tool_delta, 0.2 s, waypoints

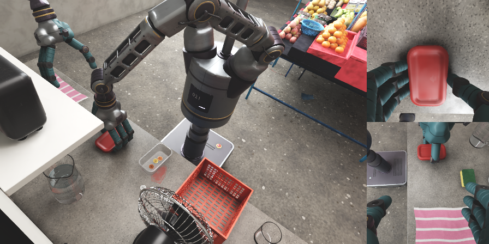R -411 733 901, 37 88 -29, -62 0 -79, 184, tips 0 -108 232, 37 105 235, 0 105 235, -37 105 235. L -206 939 706, 4 100 3, -81 1 58, 91, tips 0 61 231, 37 -59 234, 0 -59 234, -37 -58 235. Camera 969, 12 74 66, 99 -15 0

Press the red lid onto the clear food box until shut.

R500500500t500500500i500500499m500500500r500500500 L499501492499499500485t500471494i500517498m500518497r500517497
